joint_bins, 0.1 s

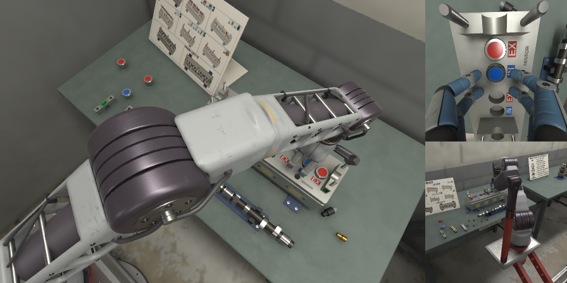R joints 23 50 65 0 65 157, 901 -281 1011, -1 0 -100, -100 0 1, 49, tips 19 -33 147, 18 32 147, -18 32 146, -18 -31 147. Torso joints 470. Base. Camera 558 -249 1639, 32 28 -91, 65 -76 -1

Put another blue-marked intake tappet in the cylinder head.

128 126 127 128 131 128 95 128 129 128 128 126 128 128 126 128 128 130 128 128 128 128 128
